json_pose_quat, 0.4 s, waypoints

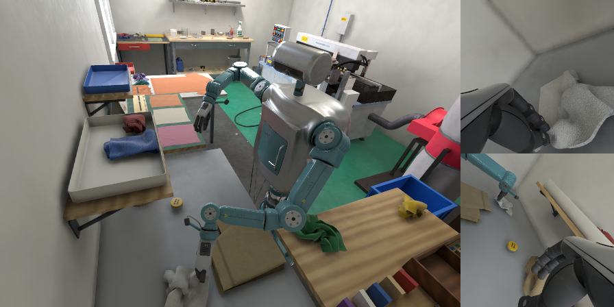R 378 -282 262, 11 9 -99, 76 64 14, 40, tips 15 20 124, 21 74 125, 4 74 125. L 568 346 57, 7 15 -99, -40 -90 -17, 0, tips 13 -36 124, 21 -48 125, 7 -50 125. Base. Camera 666 693 860, -35 -73 -59, -92 38 7
{"right": {"position": [0.378, -0.282, 0.262], "rotation": [0.032, 0.422, 0.904, 0.062], "gripper": 0.040, "thumb": [0.015, 0.020, 0.124], "index": [0.021, 0.074, 0.125], "middle": [0.004, 0.074, 0.125]}, "left": {"position": [0.568, 0.346, 0.057], "rotation": [0.082, -0.975, 0.204, -0.017], "gripper": 0.000, "thumb": [0.013, -0.036, 0.124], "index": [0.021, -0.048, 0.125], "middle": [0.007, -0.050, 0.125]}, "base": [0.000, 0.000, 0.000]}

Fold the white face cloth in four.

{"right": {"thumb": [0.015, 0.019, 0.124]}, "left": {"position": [0.577, 0.351, 0.101], "rotation": [0.069, -0.968, 0.243, -0.019], "thumb": [0.019, -0.070, 0.108], "index": [0.018, -0.027, 0.114], "middle": [0.005, -0.039, 0.119]}}
